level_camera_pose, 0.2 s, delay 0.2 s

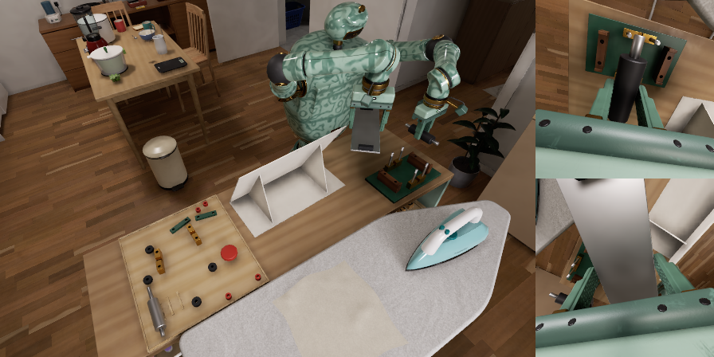R 265 561 749, 0 100 0, -97 0 24, 79. L 499 681 844, -1 100 0, -85 0 -52, 31. Base. Camera 889, -5 72 69, 100 6 0
R566640437500600500403500524079 L625670461499600500415500448031 B500500500

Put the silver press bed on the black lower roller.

R566640437500600500403500524069 L620691457500600499415499448001
